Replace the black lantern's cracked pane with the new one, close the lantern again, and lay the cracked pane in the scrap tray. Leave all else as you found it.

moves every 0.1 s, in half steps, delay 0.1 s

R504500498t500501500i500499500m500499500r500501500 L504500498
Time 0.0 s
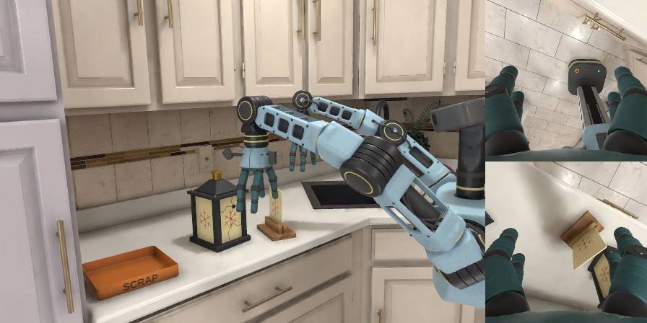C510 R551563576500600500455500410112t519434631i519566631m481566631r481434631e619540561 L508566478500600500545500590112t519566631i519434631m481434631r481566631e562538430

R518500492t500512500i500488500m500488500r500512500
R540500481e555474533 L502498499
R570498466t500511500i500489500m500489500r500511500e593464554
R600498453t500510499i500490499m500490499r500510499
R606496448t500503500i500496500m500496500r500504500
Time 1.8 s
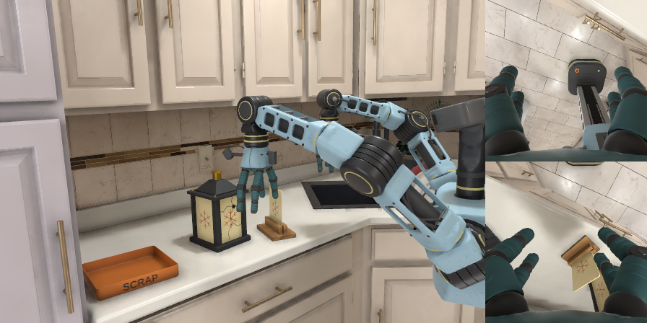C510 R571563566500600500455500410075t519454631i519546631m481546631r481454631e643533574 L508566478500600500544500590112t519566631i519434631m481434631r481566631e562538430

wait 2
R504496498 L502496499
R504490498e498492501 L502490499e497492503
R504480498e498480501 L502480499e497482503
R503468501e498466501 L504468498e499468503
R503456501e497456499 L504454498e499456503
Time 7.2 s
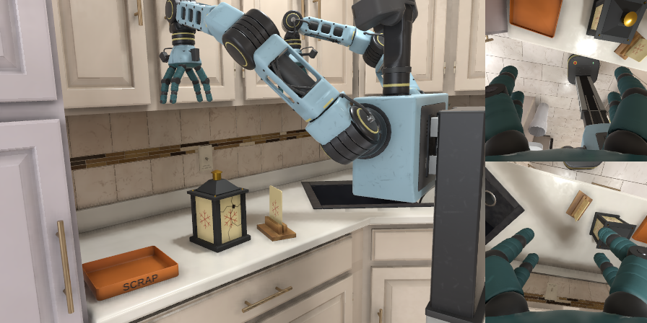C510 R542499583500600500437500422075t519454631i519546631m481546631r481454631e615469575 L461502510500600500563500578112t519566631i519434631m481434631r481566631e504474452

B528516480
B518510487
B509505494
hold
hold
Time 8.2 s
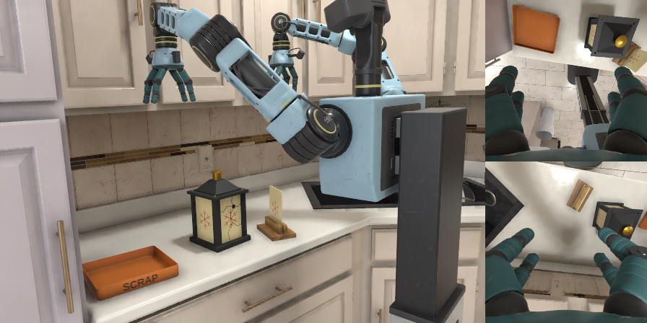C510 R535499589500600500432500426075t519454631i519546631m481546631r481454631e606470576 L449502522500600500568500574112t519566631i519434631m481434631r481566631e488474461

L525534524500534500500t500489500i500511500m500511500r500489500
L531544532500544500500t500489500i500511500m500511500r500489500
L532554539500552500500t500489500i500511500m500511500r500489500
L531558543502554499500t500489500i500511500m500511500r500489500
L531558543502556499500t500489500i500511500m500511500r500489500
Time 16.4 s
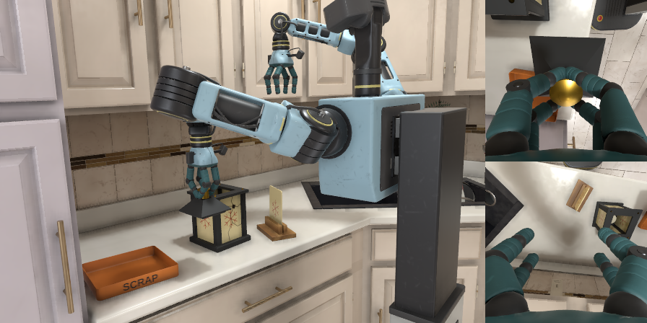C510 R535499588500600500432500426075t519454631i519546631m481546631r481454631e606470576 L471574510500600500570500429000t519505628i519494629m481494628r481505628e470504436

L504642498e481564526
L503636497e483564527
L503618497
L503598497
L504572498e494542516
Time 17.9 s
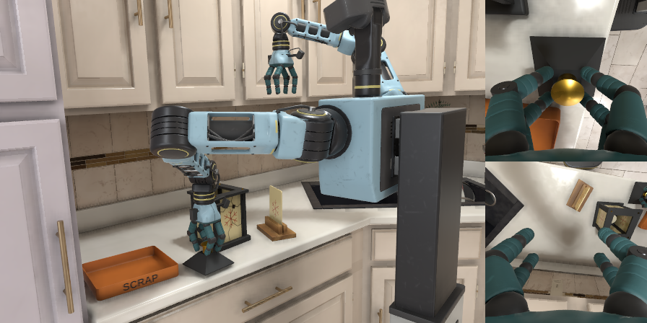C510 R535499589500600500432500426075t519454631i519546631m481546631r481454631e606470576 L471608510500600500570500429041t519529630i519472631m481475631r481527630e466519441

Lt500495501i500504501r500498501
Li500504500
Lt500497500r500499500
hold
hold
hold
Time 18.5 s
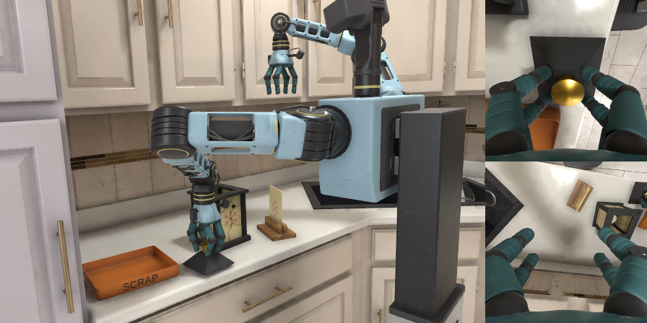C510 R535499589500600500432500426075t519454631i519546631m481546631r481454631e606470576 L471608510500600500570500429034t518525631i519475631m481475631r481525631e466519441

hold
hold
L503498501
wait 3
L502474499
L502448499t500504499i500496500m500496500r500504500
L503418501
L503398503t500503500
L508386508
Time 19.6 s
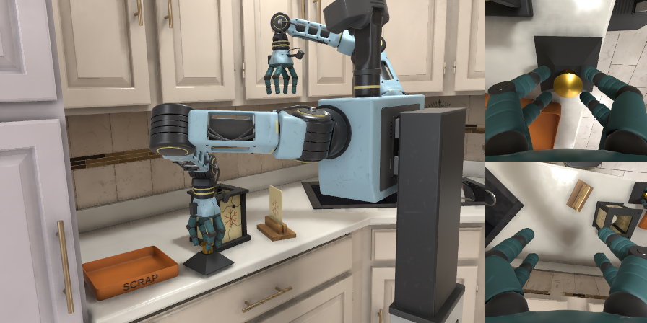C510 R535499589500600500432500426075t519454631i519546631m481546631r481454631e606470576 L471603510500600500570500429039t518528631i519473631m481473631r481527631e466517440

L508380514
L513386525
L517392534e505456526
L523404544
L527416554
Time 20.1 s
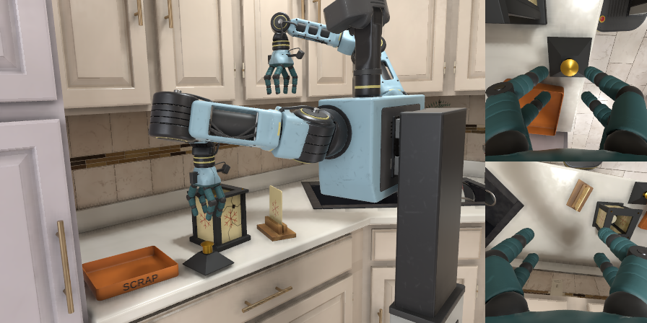C510 R535499588500600500432500426075t519454631i519546631m481546631r481454631e606470576 L473579514500600500570500429042t518529631i519471631m481471631r481529631e468509440

L531430563500502500500
L536444574
L540458583
L544470594
L548484601e521484606
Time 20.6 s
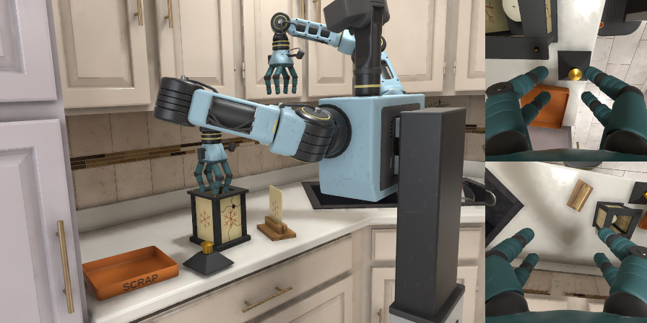C510 R535499589500600500432500426075t519454631i519546631m481546631r481454631e606469576 L479567528500600500569500428042t518529631i519471631m481471631r481529631e469503454

L549494605502502499500e527490610
L544502594
L537506578503502501500
L525506548
hold
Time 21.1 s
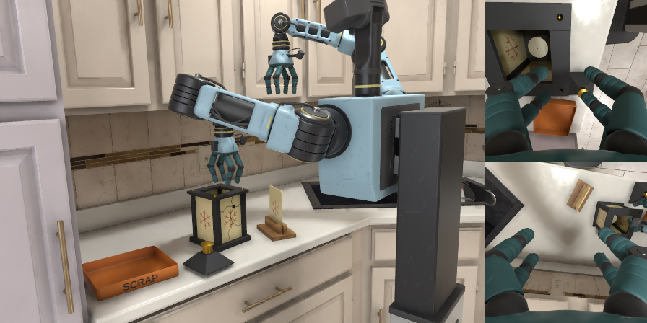C510 R535499589500600500432500426075t519454631i519546631m481546631r481454631e606469576 L486566545500600499569499427042t518529631i519471631m481471631r481529631e473502470

hold
hold
hold
hold
hold
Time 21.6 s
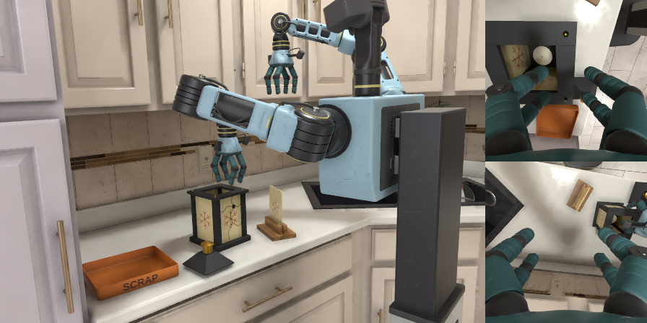C510 R535499589500600500432500426075t519454631i519546631m481546631r481454631e607469576 L488567548500600500569500427042t518529631i519471631m481471631r481529631e474502473

hold
L499514498
L499530498
L499548498
L501554497
L501552497
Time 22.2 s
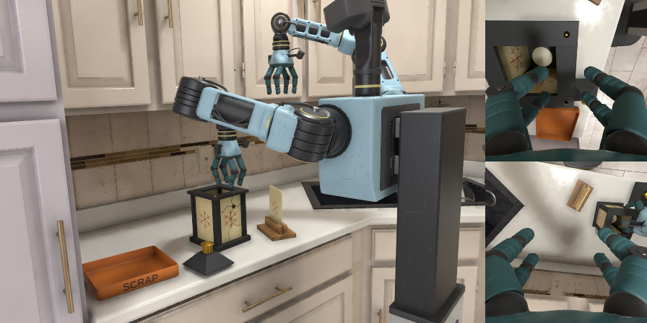C510 R535499589500600500432500426075t519454631i519546631m481546631r481454631e606469576 L487571548500600500569500427042t518529631i519471631m481471631r481529631e473505474

L501544497
L501530497
hold
hold
Lt500495500i500505500m500504500r500495500
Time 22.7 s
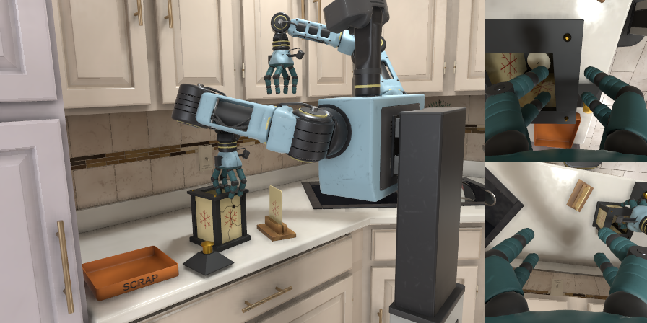C510 R535499589500600500432500426075t519454631i519546631m481546631r481454631e607469576 L487578548500600500569500427042t518529631i519471631m481471631r481529631e473507474

hold
Lt500495500i500505500m500504500r500495500
Lt500495500i500505500m500504500r500495500
Lt500495500i500505500m500504500r500495500
Lt500495500i500505500m500504500r500495500
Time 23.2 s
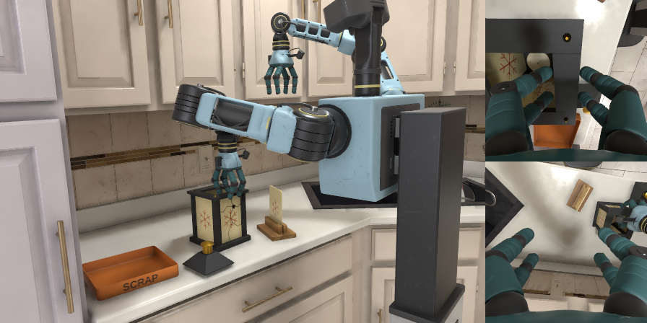C510 R535499589500600500432500426075t519454631i519546631m481546631r481454631e607469576 L487579548500600500569500427029t518522631i519477631m481476631r481523631e473508474

Lt500501500i500499500m500504501r500499500
Lt500495498i500507498m500505499r500494498
Lt500485495i500522492m500520493r500479492
Lt500476490i500534483m500532484r500467483
Lt500475488i500537480m500535481r500464480
L502498499m500535481
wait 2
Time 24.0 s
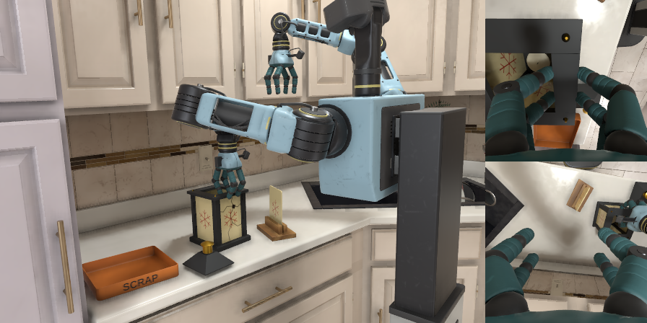C510 R535499589500600500432500426075t519454631i519546631m481546631r481454631e606469576 L487579548500600500569500427023t518519630i519479631m481480631r481519630e473508474

R492514491500492500500t500512500i500488500m500488500r500512500 L502494499503500501500
R481532480500482500500 L502488499503500503500
R467554468500468500500t500512500i500488500m500488500r500512500 L501478497504500505500
R455568460500460500500t500512500i500488500m500488500r500512500 L501466497
R448578455500454500500t500512500i500488500m500488500r500512500 L498450496
R447582451500450500500t500512500i500488500m500488500r500512500 L496438495
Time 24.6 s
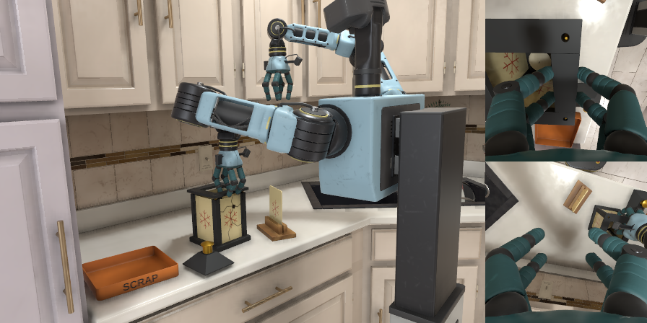C510 R531505585500600500442500418048t519469631i519533631m481533631r481467631e604471577 L487576548498600502568503427023t518519630i519479631m481479631r481519630e473506473

R446584449499448503500t500511500i500488500m500488500r500512500 L483436486
R445584447499448503500t500505500i500495500m500495500r500505500 L467442473500498500500e496478469
R446584449499448503500t500504500i500495500m500495500r500505500 L443464457e488488451
R443584448498448501500t500504499i500495499m500495499r500505499 L420488440e480502439
R443586448500450500500t500510496i500486495m500486495r500514495 L400512428500498500500e477514430
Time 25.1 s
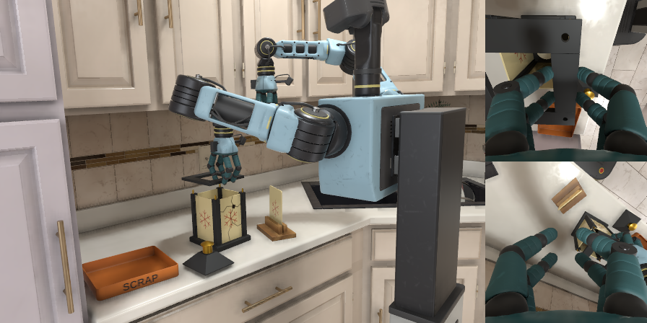C510 R520522576500600500473500404021t519482631i519520631m481520631r481480631e596474579 L483566545498600502569503428023t518519630i519479631m481479631r481519630e472502469

R441586449500450500500t500503499i500495499m500495499r500505499 L388524420e476522423
R444586450501450502500t500497501i500501501m500501501r500499501 L383532415500496500500e480526422
R445586452499448503500 L383532415e484528426
R447586451499448503500 L383534415t500477490m500536480r500466481e488528431
R447586451499448503500 L384534417499496503500e491528439
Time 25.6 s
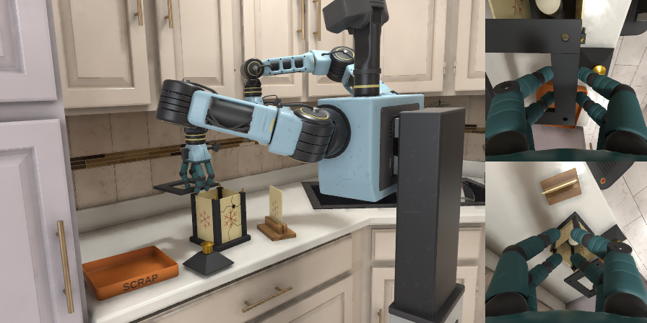C510 R507540566501600500510500400014t519484631i519514631m481514631r481486631e582482578 L460570529499600502570503429023t518518630i519479631m481479631r481519630e468507450

R447586451499448503500 L390542421e494526450
R447586451501448502500i500501500m500501500r500499500 L397548426
R445584452501450502500 L409560434
R445584452501450502500 L421570442501498502500
R447584453501450502500 L436582451
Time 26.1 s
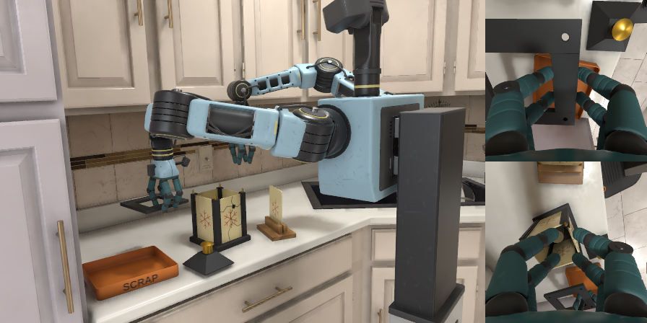C510 R496557556501600500543500410016t519484631i519516631m481516631r481484631e569491574 L439580515499600502571502430023t518519630i519479631m481479631r481519630e467513442

R451580456499452503500 L449594461
R458568463499458503500 L461604471
R469552472499468503500 L472608479
R482532484501480502500 L484598487
L495580493
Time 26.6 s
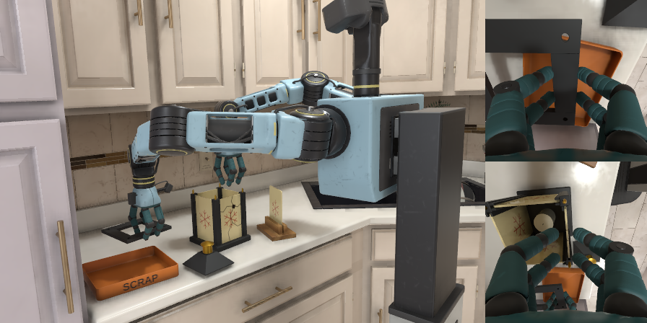C510 R488570549501600500565499424016t519484631i519516631m481516631r481484631e560499570 L429597508499600502572502430023t518519630i519479631m481479631r481519630e466519442

R500504496 L501550497
R504500498 L504526500
L504508500
hold
hold
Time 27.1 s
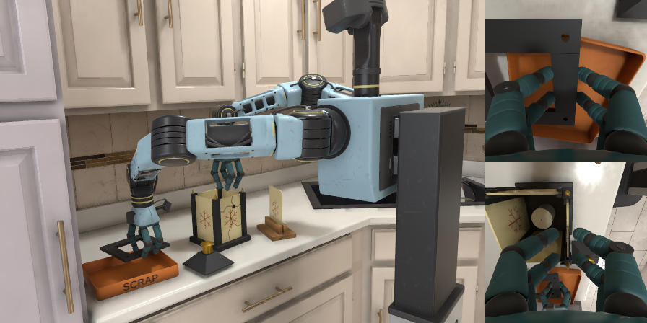C510 R486572548500600500569500427016t519484631i519516631m481516631r481484631e559501569 L428608507498600502572503430023t518519630i519479631m481479631r481519630e466524444

hold
Lt500478490i500537479m500536479
hold
R505498502 L504496500
R507498501 L505494502
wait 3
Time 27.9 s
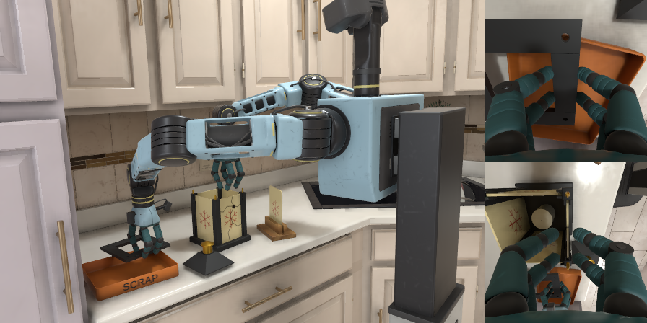C510 R486572548500600500568500427016t519484631i519516631m481516631r481484631e559501569 L428608507498600502572503430023t518519630i519479631m481479631r481519630e466524444

R504498500
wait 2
L503506501
L503516501501500502500
L503522501
L503520501t500483494i500529486m500529486r500473488
Lt500494498i500511497m500510497r500490497
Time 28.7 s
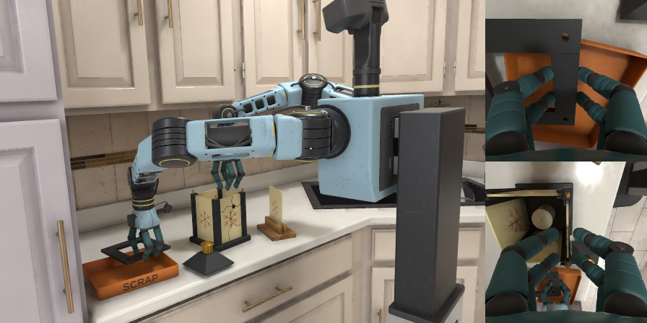C510 R486572548500600500568500427016t519484631i519516631m481516631r481484631e559501569 L428611508498600502572503430023t518519630i519479631m481479631r481519630e466525445

L504506498t500501500i500499500m500499500r500501500
Lt500503500i500497500m500497500r500503500
Lt500505500i500495500m500496500r500505500
Lt500507500i500494500m500494500r500507500
Li500496500
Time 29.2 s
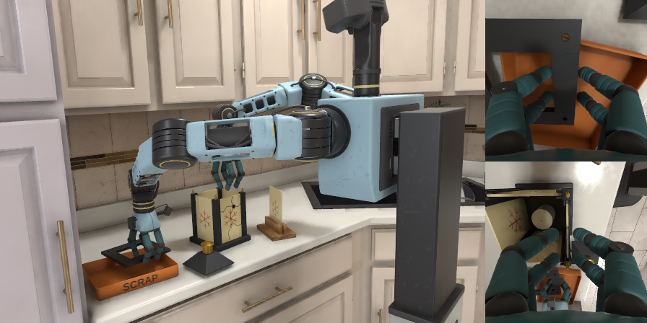C510 R487572548500600500568500427016t519484631i519516631m481516631r481484631e559501569 L428612508498600502572503430032t518523630i519475631m481475631r481523631e466526445

L503498501m500498500
hold
Lt500500501
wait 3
R504518500
R506536499
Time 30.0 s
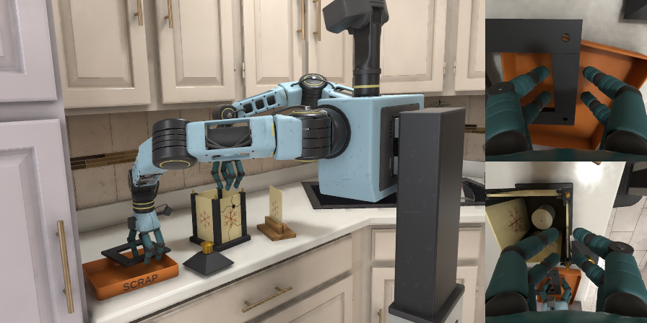C510 R487572548500600500568500427016t519484631i519516631m481516631r481484631e559501569 L428612508498600503572504430040t518528631i519472631m481472631r481528631e466526446

R507554501
R506560499
R504558500
R504550500
R504534500
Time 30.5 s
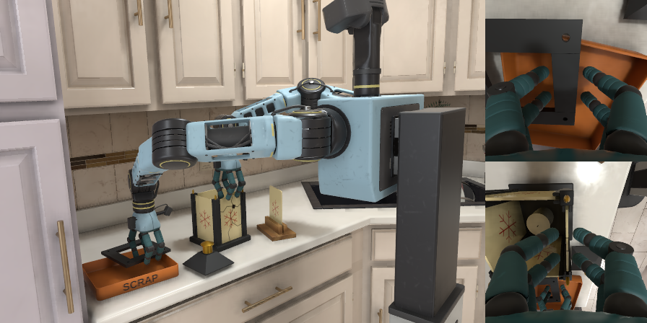C510 R487582548500600500568500427016t519484631i519516631m481516631r481484631e558506570 L428612508498600503572504430040t518528631i519472631m481472631r481528631e466526446

hold
hold
Rt500505500i500495500m500495500r500505500
hold
Rt500505500
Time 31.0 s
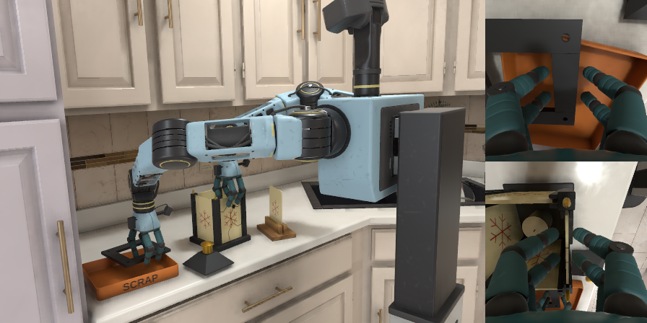C510 R487585548500600500569500427012t519486631i519514631m481514631r481486631e557507570 L428612508498600503572504430040t518528631i519472631m481472631r481528631e466526446

Rt500505500i500495500m500495500r500505500
Rt500505500i500495500m500495500r500505500
Rt500505500i500495500m500495500r500505500
Rt500504500i500498500m500499500r500505500
Rt500505498i500493497m500492497r500507497
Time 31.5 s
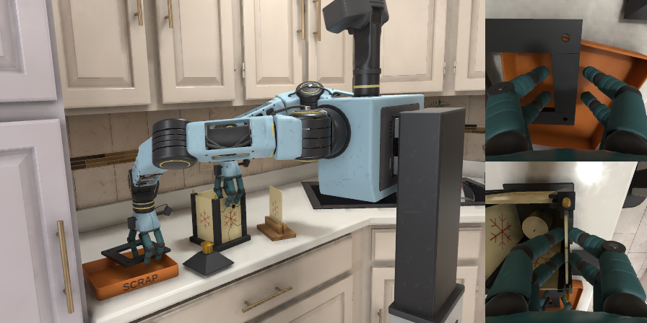C510 R487585548500600500569500427000t519493632i519509632m481509632r481492631e557507570 L428612508498600503572504430040t518528631i519472631m481472631r481528631e466526446

Rt500514492i500479488m500479488r500520488
Rt500521486i500467477m500467477r500530478
Rt500522485i500465474m500466474r500532476
Rt500521486i500466475m500466475r500531477
Rt500521487m500467476
R504496500i500467476 L504494498t500493500i500506500m500506500r500495500
R504482500497500499500 L504472498t500488500i500512500m500512500r500489500
R503462501e498500501 L504444500t500494500r500489500e500472496
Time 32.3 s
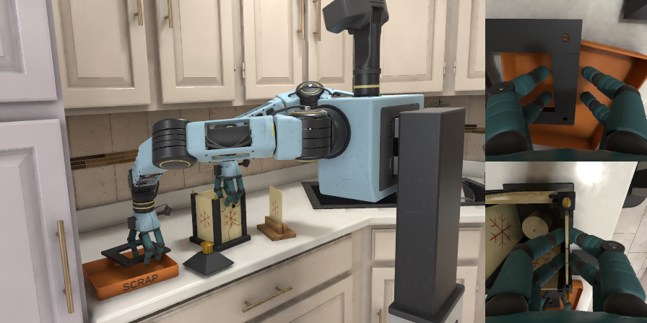C510 R487585548500600500569500427000t519495630i519507630m481507630r481495630e557507570 L428612508498600503572504430034t518524632i519474631m481475631r481526631e466526446

R503432501e504472494 L508412503498498501500t500494500i500506500m500502500r500496501
R504410500e509458492 L514388507498496501500t500493497i500509497m500508497r500494498
R504392500 L522378510498494501500t500483493i500522490m500523490r500479491
R504382500 L529380516500492500500t500478489i500532483m500533483r500468483
R503378501 L538390523499488498500t500504502i500496502m500497502r500502502
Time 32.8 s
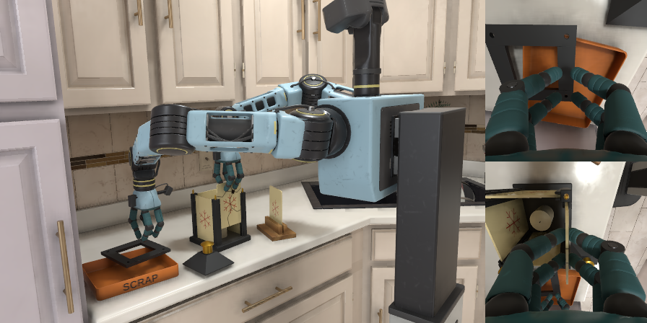C510 R487571548501600499569499427000t519495630i519507630m481507630r481495630e559501569 L430594509497600502573504432000t518508627i519493627m481492627r481509627e466518442

R502376499 L548400532499486498500
R504378500 L560412538499482498500
R506380499 L569422545499478498500
R512390503 L580434551499474498500
R520406511 L592448557499472498500
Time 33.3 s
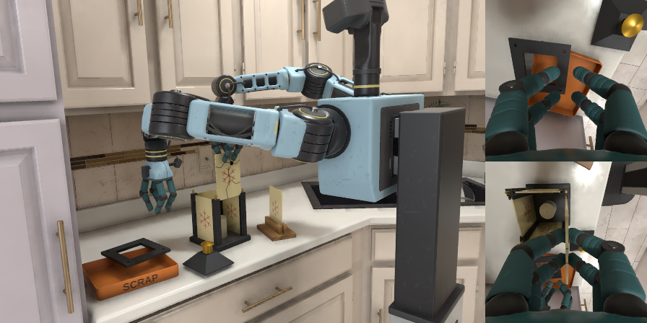C510 R487547548501600499569499427000t519495630i519507630m481507630r481495630e562493567 L439576515497600502580504440015t518516631i519484631m481484631r481515631e467511442

R541432526 L602462565499468498500
R564460542 L611472572499466498500
R589484560499498498500 L618482578499462498500e510474570
R607496574 L627490583499460498500e514474579
R620504582 L629496584499458498500e519476585
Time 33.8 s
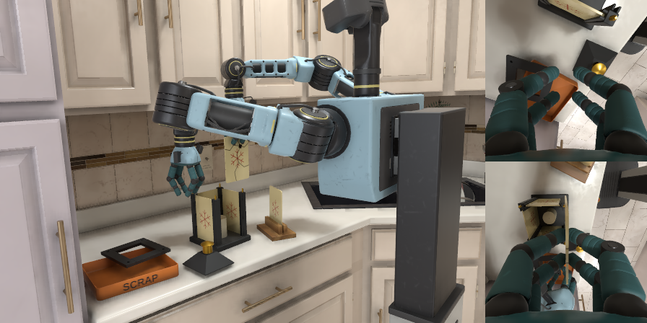C510 R496537555501600499569499427000t519495630i519507630m481507630r481495630e569486571 L459570528498600501591502459016t518516631i519484631m481484631r481516631e468506451

R627506583e617488576 L633498583501458497500e524482592
R627508583e620496568 L631498583501458497500e530486596
R627508583e624504562 L631498583501458497500e536488600
R627508583e624514556 L631498583501458497500e544490603
R627508585e625522549 L631500583501458497500
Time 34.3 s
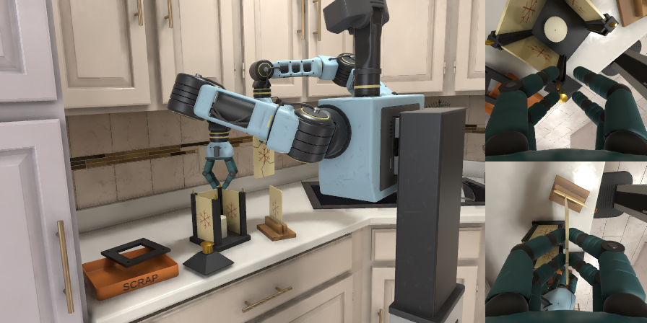C510 R519538571500600499569499428000t519495630i519507630m481507630r481495630e592484586 L483570545498600500599502486016t518516631i519484631m481484631r481516631e472502468

R627508585e626530540 L631500583502458499500
R627510583e624536532 L631500583502458499500
R623510580499498498500 L631500583502458499500
R617508576 L628498582501460497500
R599508564 L619500575501462497500
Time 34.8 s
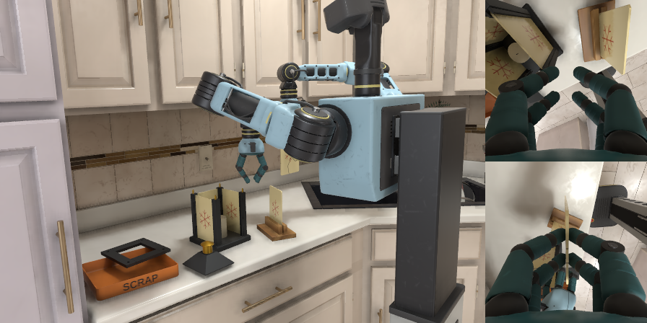C510 R545540590500600498569499428000t519495630i519507630m481507630r481495630e621491595 L511570564499600499598501517016t518516631i519484631m481484631r481516631e487501492

R578506550 L604502565504466498500
R547504530t500520488i500466475m500467475 L576512546504474498500
L549520529504484498500
L523518514502492499500
hold
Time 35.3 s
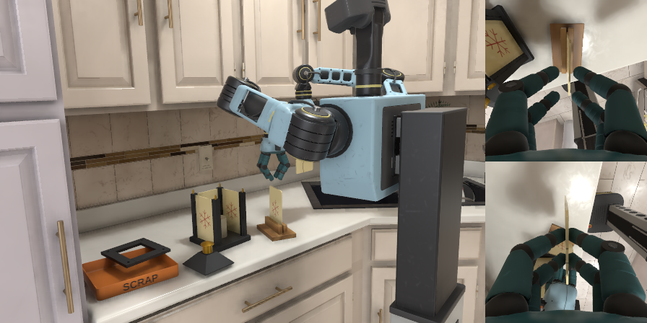C510 R555541597501600498570498428000t519495630i519507630m481507630r481495630e630497596 L525572573500600499594500533016t518516631i519484631m481484631r481516631e497503502

L502504499
R503498497
hold
hold
hold
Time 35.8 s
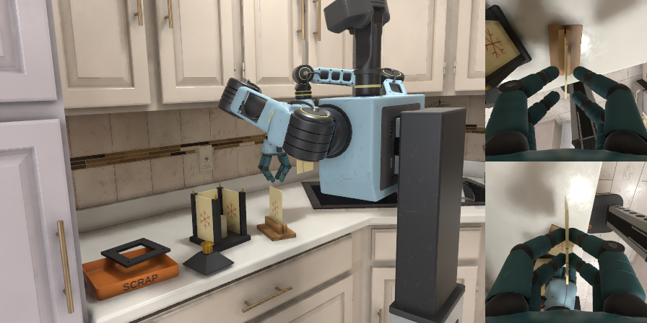C510 R556541597501600498570498428000t519495630i519507630m481507630r481495630e631497596 L526573574500600500594500534016t518516631i519484631m481484631r481516631e499504503

hold
R498498494
R495498493 L495500493
hold
hold
hold
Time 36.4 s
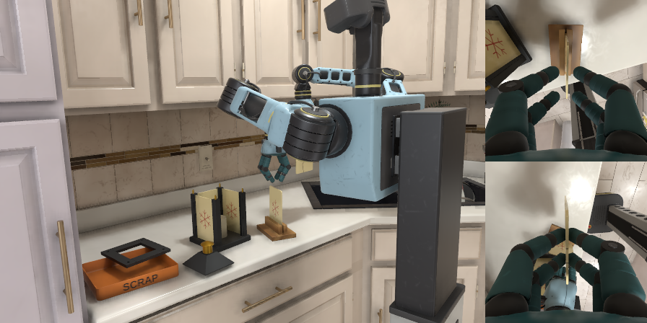C510 R555541596501600498570498428000t519495630i519507630m481507630r481495630e630496596 L525573573500600500594500534016t518516631i519484631m481484631r481516631e498504503

hold
L500498496
hold
R500498496 L500500496
L502512495
L505530496499500503500
L507546495
L505556496500498504500
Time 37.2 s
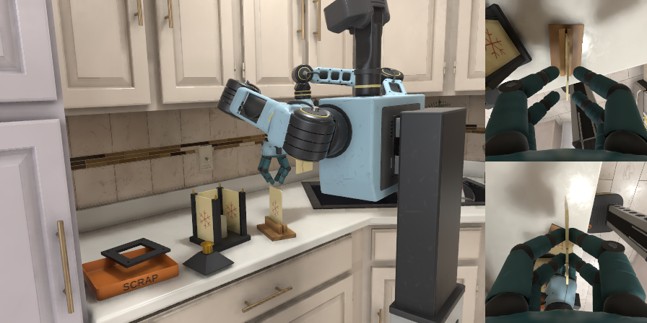C510 R555541596501600498570498428000t519495630i519507630m481507630r481495630e630496596 L526576573499600499594501534016t518516631i519484631m481484631r481516631e498506503

L502554495
L500550496501500502500
L500536496
L500520496
hold
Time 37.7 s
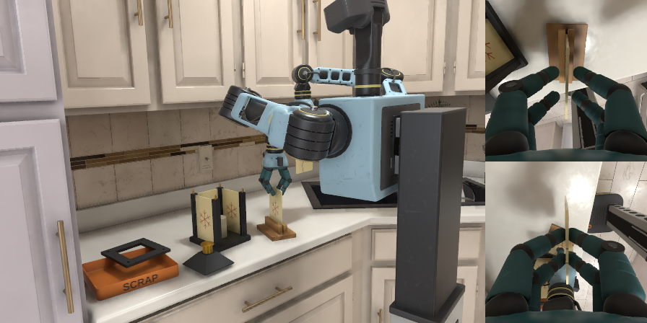C510 R555541596501600498570498428000t519495630i519507630m481507630r481495630e630496596 L526585573498600499594502534016t518516631i519484631m481484631r481516631e499510505

Lt500497500i500503500m500503500r500496500
Lt500495500i500505500m500504500r500495500
Lm500505500r500495500
Lt500495500i500505500m500505500r500495500
Lt500495500i500505500m500505500r500495500
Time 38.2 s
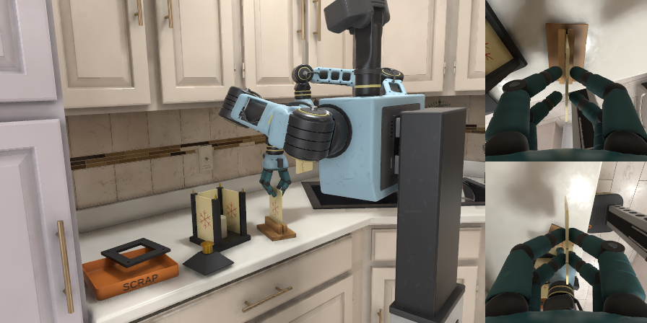C510 R555541596501600498570498428000t519495630i519507630m481507630r481495630e630496596 L526586573498600499594502534006t518511631i519489631m481489631r481511631e499510505

Lt500495500i500505500m500505500r500495500
Lt500495500i500505500m500505500r500495500
Rt500519489m500466475 Lt500497499i500504498m500504498r500495498
Lt500489494i500518490m500518490r500482490
Lt500481488i500530480m500530480r500470480
Lt500478485i500534475m500534475r500467475
Li500533476m500533476
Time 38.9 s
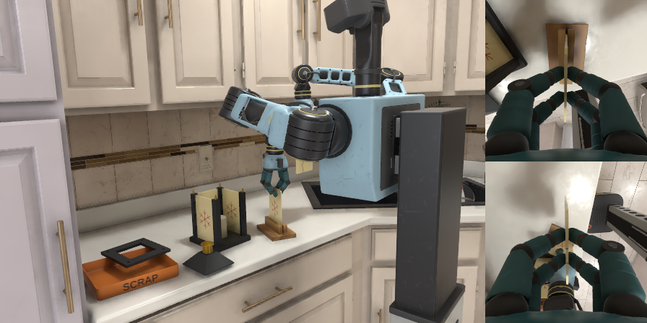C510 R555541596501600498570498428000t519495630i519507630m481507630r481495630e630496596 L526586573498600499594502534000t518506630i519493630m481493630r481506631e499510505

Lt500479487
Lr500468476
hold
L501492497
L501474497
L501448497
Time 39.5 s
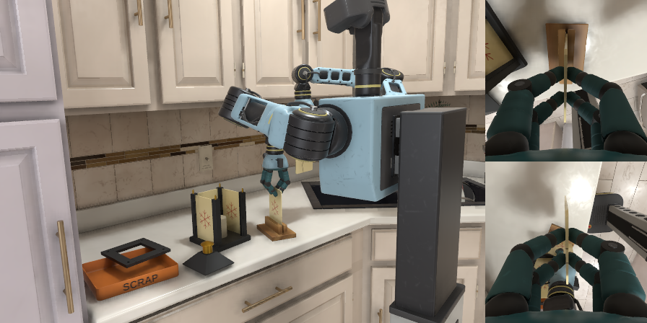C510 R555541596501600498570498428000t519495630i519507630m481507630r481495630e630496596 L526585573498600499594502534000t518506630i519493630m481493630r481505630e499510505

L500416496
L499392494e505450487
L494376492500504500500e506444482
L489372489500510500500
L483378486499516498500
